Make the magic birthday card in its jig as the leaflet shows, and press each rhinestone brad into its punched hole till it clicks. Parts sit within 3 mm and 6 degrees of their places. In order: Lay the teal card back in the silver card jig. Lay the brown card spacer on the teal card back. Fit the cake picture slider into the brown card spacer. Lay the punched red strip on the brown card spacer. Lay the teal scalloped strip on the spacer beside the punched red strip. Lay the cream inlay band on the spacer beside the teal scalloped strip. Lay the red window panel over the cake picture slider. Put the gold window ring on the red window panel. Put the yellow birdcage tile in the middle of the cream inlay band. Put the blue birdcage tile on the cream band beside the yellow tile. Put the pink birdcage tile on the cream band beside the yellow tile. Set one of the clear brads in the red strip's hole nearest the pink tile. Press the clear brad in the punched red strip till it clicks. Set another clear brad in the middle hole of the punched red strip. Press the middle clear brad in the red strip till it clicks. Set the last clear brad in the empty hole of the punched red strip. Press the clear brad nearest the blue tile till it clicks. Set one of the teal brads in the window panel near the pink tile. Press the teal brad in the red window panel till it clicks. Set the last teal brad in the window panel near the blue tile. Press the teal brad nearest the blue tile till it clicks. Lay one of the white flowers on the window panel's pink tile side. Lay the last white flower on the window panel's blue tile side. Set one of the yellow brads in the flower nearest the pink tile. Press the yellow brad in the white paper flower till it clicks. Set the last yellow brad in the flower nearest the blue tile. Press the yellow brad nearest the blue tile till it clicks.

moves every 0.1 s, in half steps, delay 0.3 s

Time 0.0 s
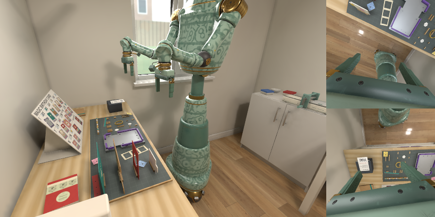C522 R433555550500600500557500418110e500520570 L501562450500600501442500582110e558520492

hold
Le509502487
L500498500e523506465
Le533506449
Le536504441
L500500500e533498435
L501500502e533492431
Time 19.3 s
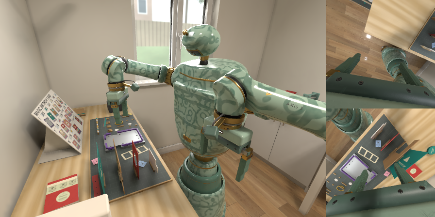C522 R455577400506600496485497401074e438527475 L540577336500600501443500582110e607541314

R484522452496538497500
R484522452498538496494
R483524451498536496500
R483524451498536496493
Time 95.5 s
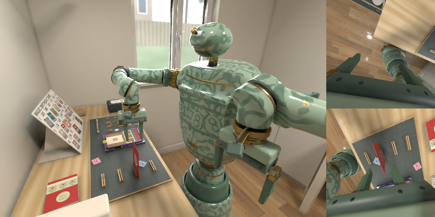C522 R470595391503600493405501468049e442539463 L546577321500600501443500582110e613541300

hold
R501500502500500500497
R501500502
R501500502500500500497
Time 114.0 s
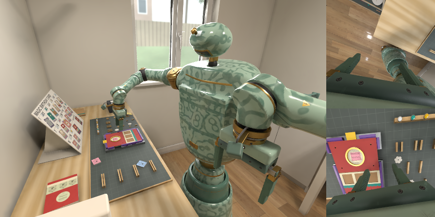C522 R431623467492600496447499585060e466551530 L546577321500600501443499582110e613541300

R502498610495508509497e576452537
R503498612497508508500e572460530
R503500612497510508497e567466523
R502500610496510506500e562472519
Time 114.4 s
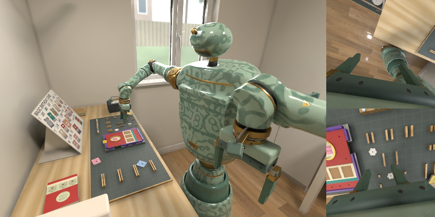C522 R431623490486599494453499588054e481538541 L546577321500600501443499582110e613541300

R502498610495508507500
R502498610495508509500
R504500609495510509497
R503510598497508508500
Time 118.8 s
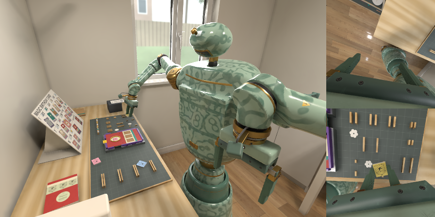C522 R437623507478597493432490573033e497528547 L546577321500600501443500582110e613541300

R520500404511464495500
R520500404509464496500
R520500404509464496500
R517500403509464496500
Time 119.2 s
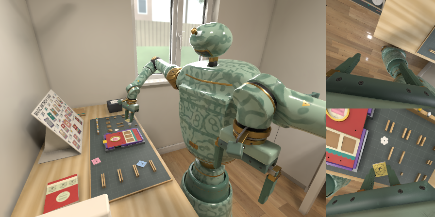C522 R441623487482598495416487552033e485534543 L546577321500600501443500582110e613541300

R518500405509464496500
R518508413509466496500e436566433
R514516429509462496500
R509512458510436497500
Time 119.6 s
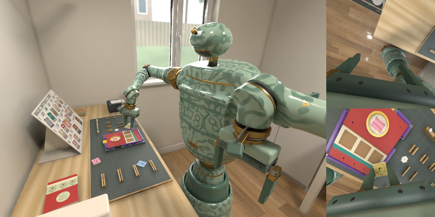C522 R445623466485599498405486527033e470547534 L546577321500600501443500582110e613541300

R504504485510408497500
R502500499513392498500
R501500502513388498500
R501500502513388498500
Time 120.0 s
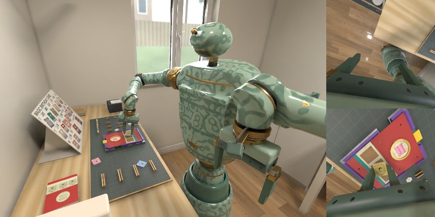C522 R448625451488599501401488493033e460558523 L546577321500600501443500582110e613541300

R498498501513390498500
R500500500513388498500
R500500500513388498500
R501500502513388500500
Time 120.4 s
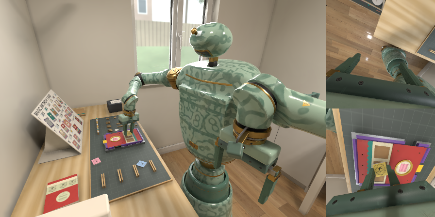C522 R448625451488599501436493423033e459557522 L546577321500600501443500582110e613541300

R501498502513396500500
R502498499508434498500
R502500499504474498500
R500500500500496500500
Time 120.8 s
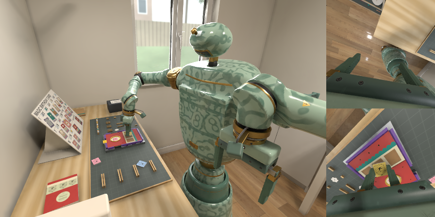C522 R448626451488599501512502401033e459556522 L546577321500600501443500582110e613541300

hold
hold
R501506502
R499512503
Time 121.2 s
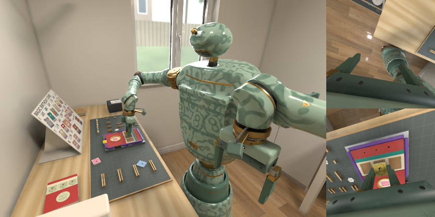C522 R448626451488599501541506409033e459556522 L546577321500600501443500582110e613541300

R498514501
R498514501
R502510499
hold
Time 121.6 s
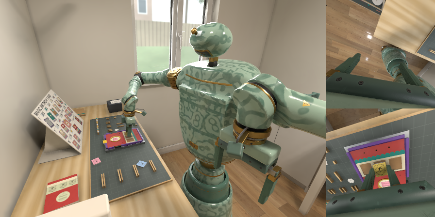C522 R448627452488599501540506409033e459556522 L546577321500600501443500582110e613541300

R504502498498500496500
R504502498497500490500
R502502499498500486500
R501502502498500483500
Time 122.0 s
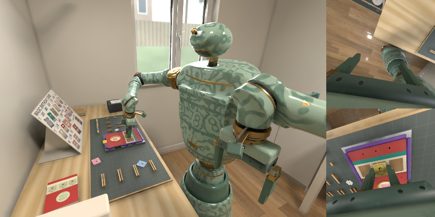C522 R448629451488599501540505409033e459557521 L546577321500600501443500582110e613541300

R500502500
R500500500500500496500
hold
hold
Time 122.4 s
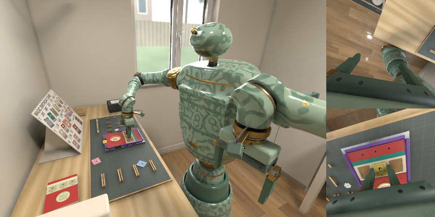C522 R448630451498600500540501409033e459557522 L546577321500600501443500582110e613541300

hold
R500500500500500500507
hold
hold
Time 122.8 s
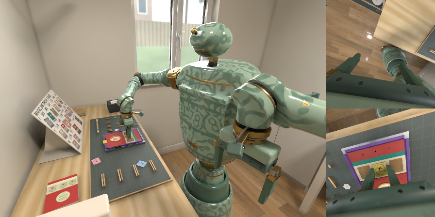C522 R448630451500600500540500409033e459557521 L546577321500600501443500582110e613541300

R501496502
R501490502
R500488500
R500488500
hold
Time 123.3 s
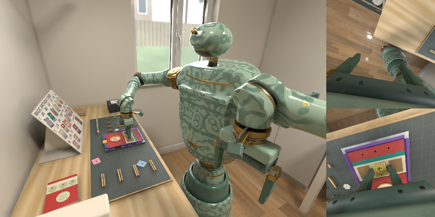C522 R448630451500600500540500409040e459557521 L546577321500600501443500582110e613541300

hold
hold
R505480493500504500500
R511464481500512500500
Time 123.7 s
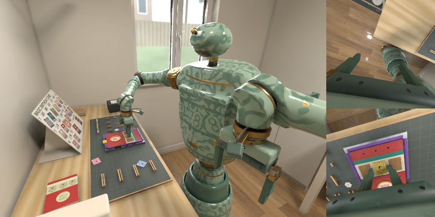C522 R448627451500600500540500409040e459556522 L546577321500600501443500582110e613541300

R524472453500520500500e475502466
R536490427500528500503
R542498413500532500500
R545498409500532500504
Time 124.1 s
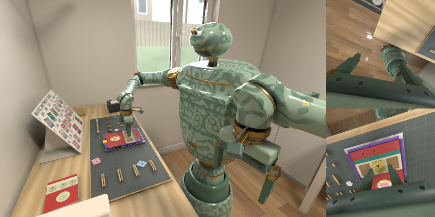C522 R449624450500600500537500407040e458556521 L546577321500600501443500582110e613541300

R545498409500532500500
R543500410499532498500
R544500412499532498500
R544500412500532500504
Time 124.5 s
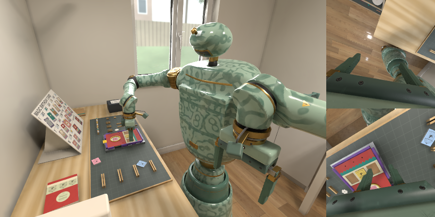C522 R457622433500600500516500401046e450561505 L546577321500600501443500582110e613541300

R544498412498532501500
R543502415498532501500
R538514426498528501500
R528524444500530500500e510520438
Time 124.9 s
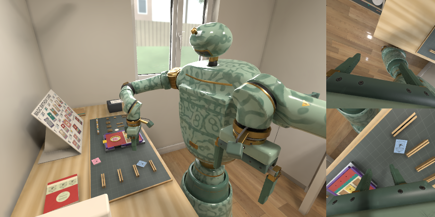C522 R466623414500600500492500400050e445567484 L546577321500600501443500582110e613541300

R517520470499560498500e506508466
R506508490497592499500e502502490
R500500500498608501500e501502502
R499498503500612500500e499500503
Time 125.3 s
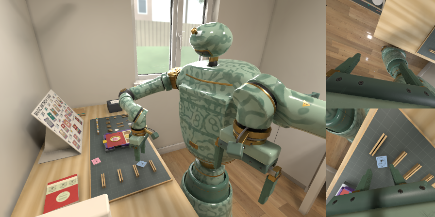C522 R474625399500600501470500405050e446572466 L546577321500600501443500582110e613541300

R500500500500614500500e501500502
R500500500500614500500e500498500
R501498502500612500500e500500500
R501498502500604500500e501506502
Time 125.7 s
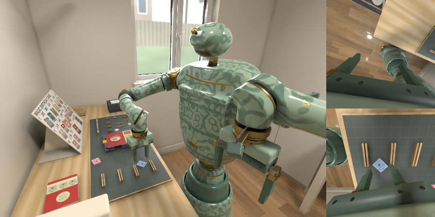C522 R475626397500600500409500458050e447572464 L546577321500600501443500582110e613541300

R500500500500568500500
R500500500
R501500502500504500500
hold
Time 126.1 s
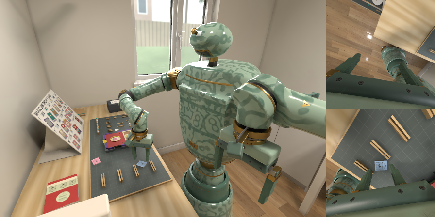C522 R475626397500600500403500526050e447572465 L546577321500600501443500582110e613541300

R500502500
R500512500e497496499
R500526500e497494499
R498530501
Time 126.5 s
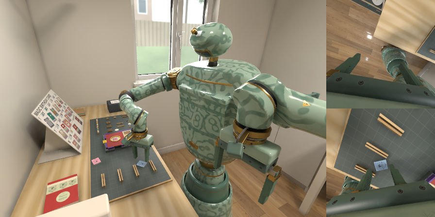C522 R475626397500600500407500537050e447573465 L546577321500600501443500582110e613541300

R501528502
R501522502
R500512500499500503500
R500504500
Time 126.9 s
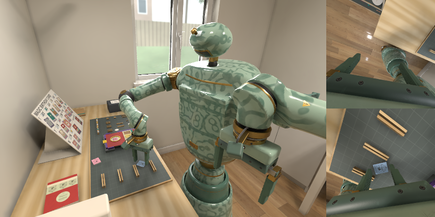C522 R475631397500600500407500537050e447573465 L546577321500600501443500582110e613541300

hold
hold
R501500502500500500497
hold
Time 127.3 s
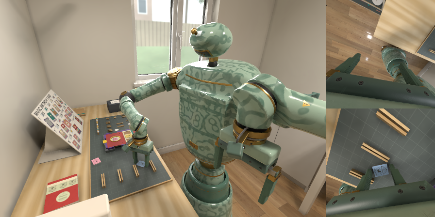C522 R475634397499600500407499537050e448575465 L546577321500600501443500582110e613541300

R500498500500500500497
R500498500
R500498500500500500497
hold
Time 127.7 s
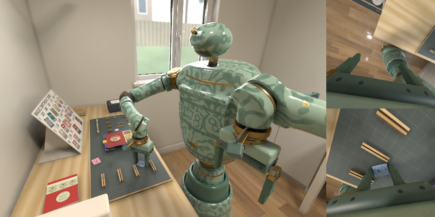C522 R475634397499600500407499537044e448575465 L546577321500600501443500582110e613541300

R500500500500500500497
hold
R501500502500500500497
hold
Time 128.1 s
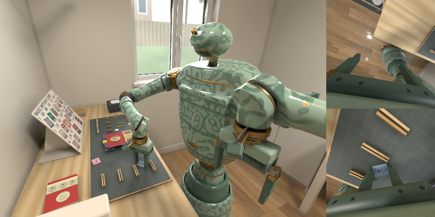C522 R474634397499600500407499537039e448575465 L546577321500600501443500582110e613541300

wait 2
R501482502
R497464508500498500500
R488448526498494501500
R479444548497488499500
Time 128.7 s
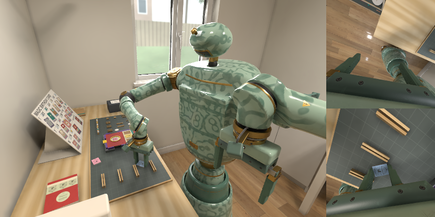C522 R475634397499600500407499537039e448575465 L546577321500600501443500582110e613541300

R466460572498478501500
R458484587496470502500
R457498594496466502500
R456500597496466502500
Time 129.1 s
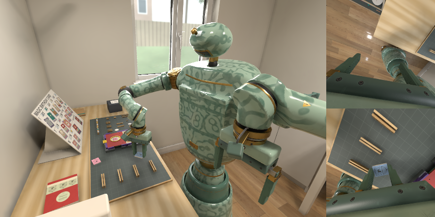C522 R471623404499600498405500531039e445569471 L546577321500600501443499582110e613541300

R455500595497466504500
R455500595497466504500
R455500595495464504500
R455498595495464503500
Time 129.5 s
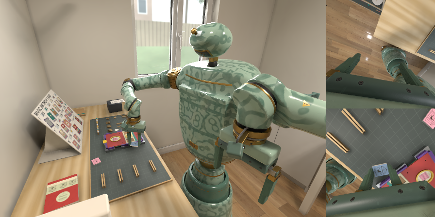C522 R462623424498600494400498507039e446562494 L546577321500600501443499582110e613541300

R457498594496466502500
R456500592497468504500
R459508584497468504500
R465514575497472504500
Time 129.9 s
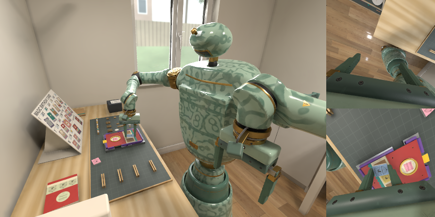C522 R452623444498600490402496481039e456555518 L546577321500600501443499582110e613541300

R478512546499482503500
hold
hold
R502498499500500500500
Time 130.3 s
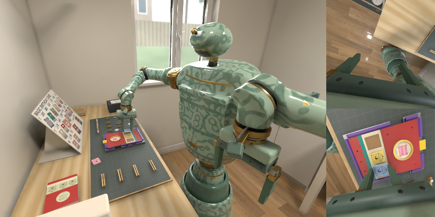C522 R444625460498599488408493461039e467549532 L546577321500600501443499582110e613541300

hold
R500500500
R499506498
R501512497
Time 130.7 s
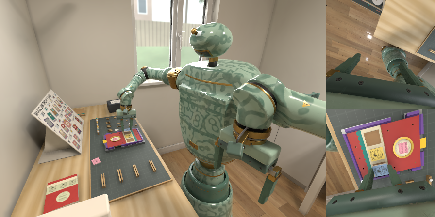C522 R444625461498599488409493460039e468549533 L546577321500600501443500582110e613541300

R502516499499500498500
R503516501
R501512502500500500500
R501506502503500501500
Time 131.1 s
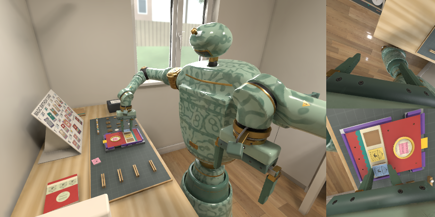C522 R444627461498599488409493459039e468549532 L546577321500600501443500582110e613541300

R501502502506500499500
R502502504510500497500
R501504502514500498500
R500504500515500499500
